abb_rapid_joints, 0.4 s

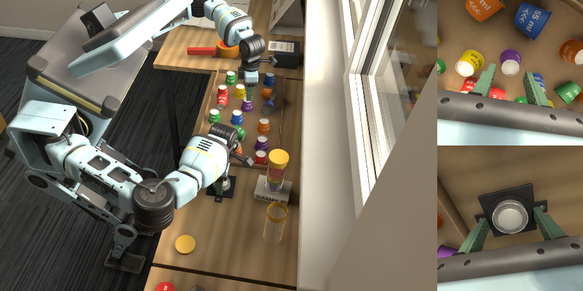R joints 120 30 -96 103 88 -83 73, 493 -106 29, -1 0 -100, 0 -100 0, 78. L joints 139 51 -112 100 99 -80 58, 531 294 83, 0 0 -100, 20 -98 0, 49. Torso joints 336. Base. Camera 614 -846 1002, -12 67 -73, 98 17 0
T_ROB_R: MoveAbsJ [120.2,29.6,-96.4,102.8,87.7,-83.3,73.2], vmax, fine, tool0;
T_ROB_R: g_MoveTo 78.5;
T_ROB_L: MoveAbsJ [138.5,50.9,-112.0,100.2,98.6,-79.7,58.3], vmax, fine, tool0;
T_ROB_L: g_MoveTo 48.8;
Set_torso [335.6];
Set_base [0.0,0.0,0.0];

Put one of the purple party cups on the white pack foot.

T_ROB_R: MoveAbsJ [124.9,32.0,-94.7,100.8,92.6,-86.5,68.4], vmax, fine, tool0;
T_ROB_L: MoveAbsJ [138.5,50.8,-112.0,100.1,98.6,-79.7,58.3], vmax, fine, tool0;
Set_base [0.0,0.1,0.0];
